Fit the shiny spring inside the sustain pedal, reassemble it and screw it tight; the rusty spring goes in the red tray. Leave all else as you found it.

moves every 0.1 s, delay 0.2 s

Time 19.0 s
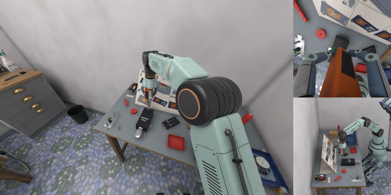C542 R505606371499600499588501453042t500473645i522514645m471517645e533538289

Rt499516494
Rt499516494
Rt499515494m523490492
Rt499515494
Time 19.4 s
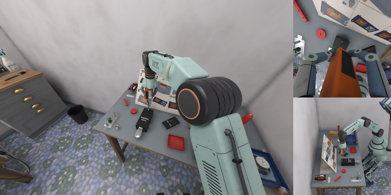C542 R505606371499600499588501453042t500473645i522514645m471517645e533538289

Rt499515494i479489490
Rt499515494m523489491
Rt499515494
Rt499515494
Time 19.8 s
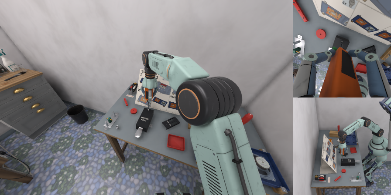C542 R505606371499600499588501453042t500473645i522514645m471518645e533538289

Rt499516494
Rt499516494
Rt499516494
Rt499515494m522490492
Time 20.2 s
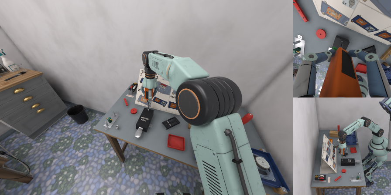C542 R505606371499600499588501453042t500473645i522514645m471517645e533538289

Rt499515494
Rt499515494
Rt499515494m523489491
Rt499515494m524489491
